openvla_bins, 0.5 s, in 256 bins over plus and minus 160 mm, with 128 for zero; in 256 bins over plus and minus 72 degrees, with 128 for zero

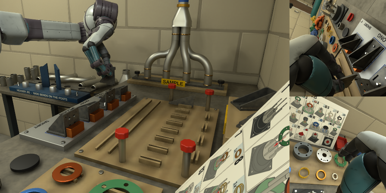R -342 -101 186, -2 94 33, 70 25 -67, 119, tips 21 -14 152, 30 130 154, 6 130 155. L -127 -80 707, 39 92 5, 41 -23 88, 0, tips 22 -48 153, 30 -66 155, 6 -67 154. Base. Camera 295, 2 -94 -33

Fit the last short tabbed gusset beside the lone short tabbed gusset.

128 128 128 128 128 128 255 128 128 128 128 128 128 128 128 128 107 175 143 128 128 128 1 128 128 128 128 128 128 128 128 128 128 128 128
